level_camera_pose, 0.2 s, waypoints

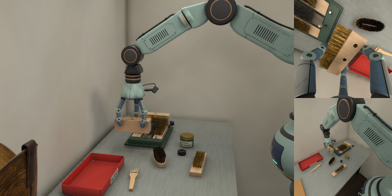R -49 391 1239, 0 100 0, -21 0 -98, 87, tips 0 -53 152, 43 27 152, -43 27 152. Base. Camera 529, 0 24 97, 100 -1 0
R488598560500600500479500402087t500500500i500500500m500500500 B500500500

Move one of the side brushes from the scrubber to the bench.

R486605556500600500479500402073t500510500i498495500m502495500
